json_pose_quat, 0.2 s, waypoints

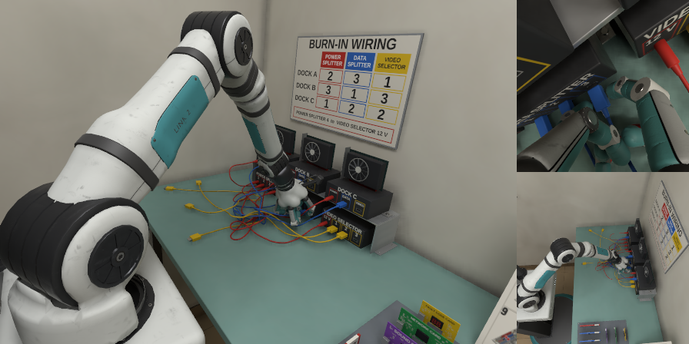R 705 273 825, 58 2 -81, -81 -1 -58, 39, tips 0 28 100, 20 -6 147, 16 22 108, -16 22 108, -19 -6 147. Base. Camera 51 -343 1305, 56 75 -36, 81 -58 6
{"arm": {"position": [0.705, 0.273, 0.825], "rotation": [0.221, -0.680, 0.667, -0.211], "gripper": 0.039, "thumb": [0.000, 0.028, 0.100], "index": [0.020, -0.006, 0.147], "middle": [0.016, 0.022, 0.108], "ring": [-0.016, 0.022, 0.108], "little": [-0.019, -0.006, 0.147]}, "base": [0.000, 0.000, 0.000]}

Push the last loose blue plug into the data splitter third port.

{"arm": {"position": [0.693, 0.274, 0.822], "rotation": [0.218, -0.676, 0.671, -0.213], "gripper": 0.038, "index": [0.019, -0.006, 0.146], "little": [-0.019, -0.007, 0.147]}}
